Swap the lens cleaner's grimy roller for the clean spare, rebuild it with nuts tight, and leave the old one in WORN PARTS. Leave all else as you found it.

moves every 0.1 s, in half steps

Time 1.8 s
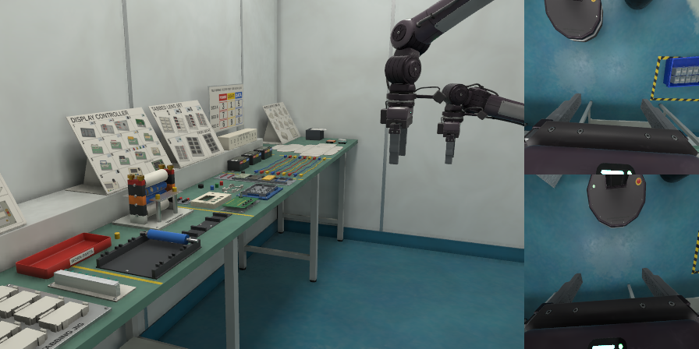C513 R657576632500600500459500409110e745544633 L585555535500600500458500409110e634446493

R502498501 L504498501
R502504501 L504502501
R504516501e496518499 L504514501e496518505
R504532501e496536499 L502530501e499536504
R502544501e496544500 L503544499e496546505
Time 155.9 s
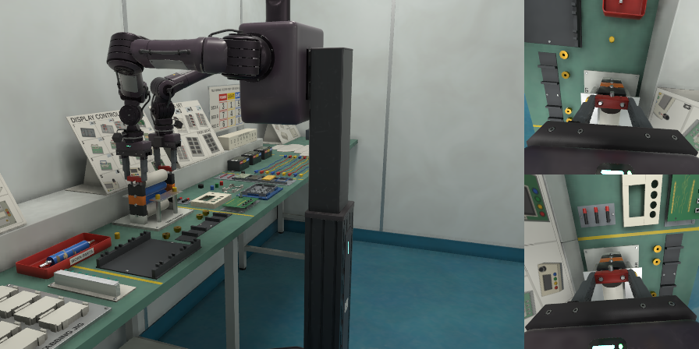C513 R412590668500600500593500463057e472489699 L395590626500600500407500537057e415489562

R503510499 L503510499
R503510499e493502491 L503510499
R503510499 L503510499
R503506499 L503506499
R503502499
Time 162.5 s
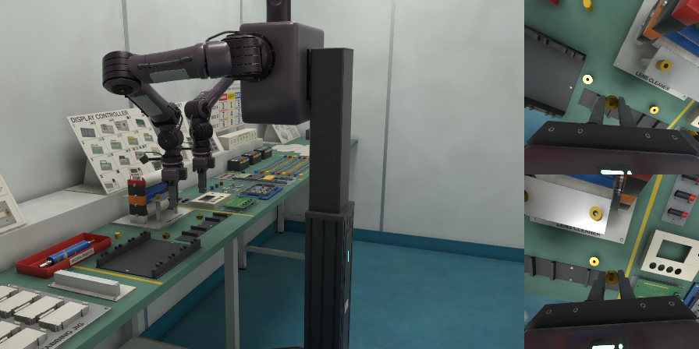C513 R446606656499600500498500600022e479493706 L428606612500600500493500600022e414501549

R481436506501408498500 L484444509500404500500e499490491
R483438504500408500500e504456500 L485446507500404500500
R483438504500408500500e509466504 L486446508500404500500e499480497
R483438506500408500500 L486444508500404500500e498466506
R478440509500408500500e501472492 L485444507500404500500e499450508
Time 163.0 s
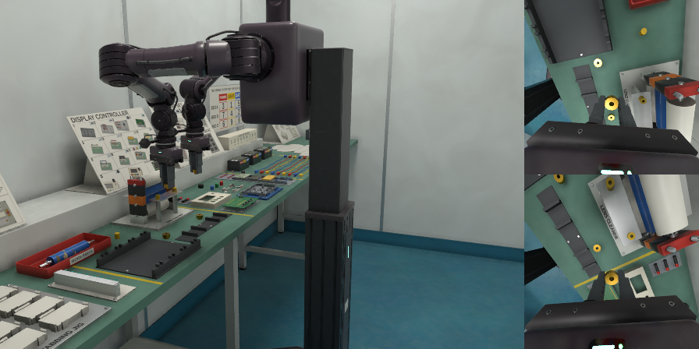C513 R440589658500600500421500562022e480479706 L423591614500600500417500555022e413495546

R469450510500408500500e497456484 L478448509500404500500e501440515
R456460514500410500500e491450473 L469456514498404499500e501446520
R439472520500408500500e482464468 L452464520501404498500e504460523
R431486525500410500500e475480465 L434474527500406500500e503478527
R429496525499420502500e472488462 L419484534500408500500e501500537
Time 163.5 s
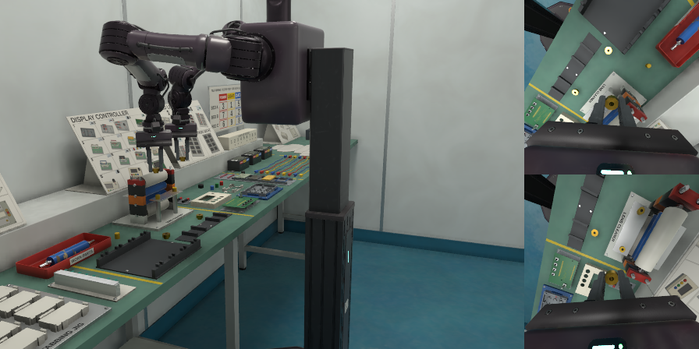C513 R426580662500600500402500480022e477469699 L412580619500600500405500468022e414483551

R438504522499434502500 L411494537500412500500e504502546
R460514515502454501500 L419500534500424500500e506502551
R482524508502476501500 L431500530501438503500e507510550
R497518503499490502500 L457514518501458503500
L480524507501478503500
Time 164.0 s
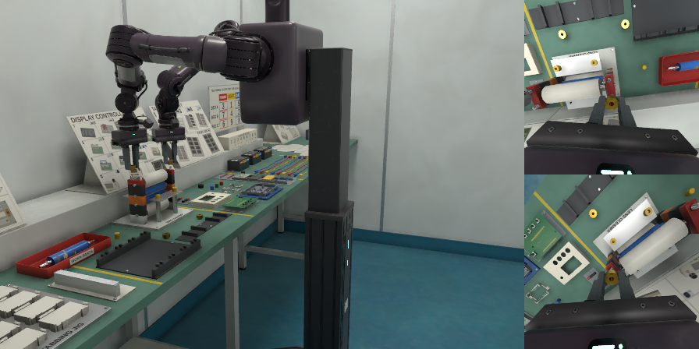C513 R416584666500600500416500446022e472470693 L391581628500600500444500417022e415485562

L495518502
L500504500500498500500
hold
hold
L503500499
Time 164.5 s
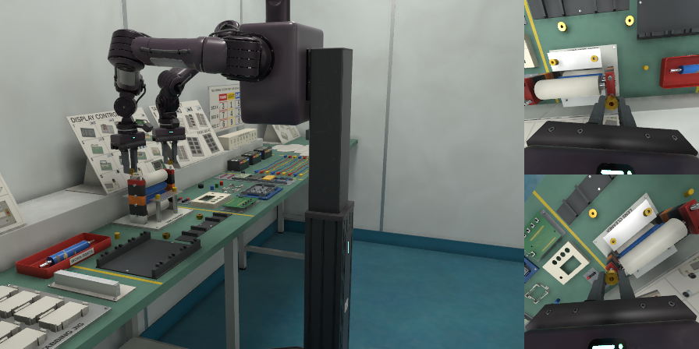C513 R416584666500600500416500446022e472470694 L390584628500600500447500415022e415487564

R503502497 L503502497
R503504497 L503504497
R501508496 L503508497
R501510498 L503510499
R503510499 L503510499
